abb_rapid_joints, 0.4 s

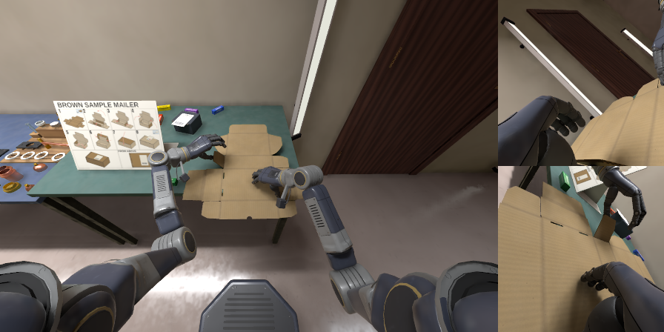R joints 29 21 -44 98 35 -72 -40, 499 -70 797, 20 0 -98, 54 83 11, 96, tips 15 -12 123, 21 104 125, 4 104 125, -12 105 122, -28 103 103. L joints 0 35 25 64 67 -76 -90, 641 133 875, 50 -52 -69, -32 62 -71, 54, tips 14 -11 125, 21 -80 126, 4 -80 125, -12 -81 122, -27 -83 109. Torso joints 522. Base. Head 0 49. Camera 109 1 1381, 66 0 -75, 0 -100 0
T_ROB_R: MoveAbsJ [28.8,21.0,-43.9,97.8,35.1,-72.4,-39.7], vmax, fine, tool0;
T_ROB_R: g_MoveTo 96.0;
T_ROB_R: Set_thumb [15.2,-12.0,122.9];
T_ROB_R: Set_index [21.1,103.7,124.9];
T_ROB_R: Set_middle [3.9,104.0,124.9];
T_ROB_R: Set_ring [-12.5,104.7,121.6];
T_ROB_R: Set_little [-28.2,103.2,102.9];
T_ROB_L: MoveAbsJ [0.4,35.5,24.5,63.5,67.1,-76.4,-90.2], vmax, fine, tool0;
T_ROB_L: g_MoveTo 53.8;
T_ROB_L: Set_thumb [14.3,-11.4,124.6];
T_ROB_L: Set_index [21.0,-80.2,125.5];
T_ROB_L: Set_middle [4.1,-80.1,125.2];
T_ROB_L: Set_ring [-12.4,-81.2,121.7];
T_ROB_L: Set_little [-27.3,-82.8,109.3];
Set_torso [522.1];
Set_base [0.0,0.0,0.0];
Set_head [0.0,48.7];

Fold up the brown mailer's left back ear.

T_ROB_R: MoveAbsJ [29.5,21.2,-44.4,96.0,36.4,-71.6,-40.2], vmax, fine, tool0;
T_ROB_R: Set_thumb [15.9,-7.8,124.4];
T_ROB_R: Set_index [21.1,103.7,125.2];
T_ROB_R: Set_middle [4.3,105.5,125.6];
T_ROB_R: Set_ring [-12.6,104.7,121.6];
T_ROB_R: Set_little [-28.1,103.4,103.2];
T_ROB_L: MoveAbsJ [-2.1,41.2,20.4,56.1,64.7,-78.2,-88.2], vmax, fine, tool0;
T_ROB_L: g_MoveTo 51.0;
T_ROB_L: Set_thumb [16.3,-14.4,124.7];
T_ROB_L: Set_index [20.9,-80.4,125.5];
T_ROB_L: Set_middle [3.7,-80.4,125.3];
T_ROB_L: Set_ring [-12.4,-81.0,121.6];
T_ROB_L: Set_little [-27.2,-83.4,109.3];
Set_torso [521.1];
Set_base [0.1,0.0,0.0];
Set_head [-0.2,48.7];
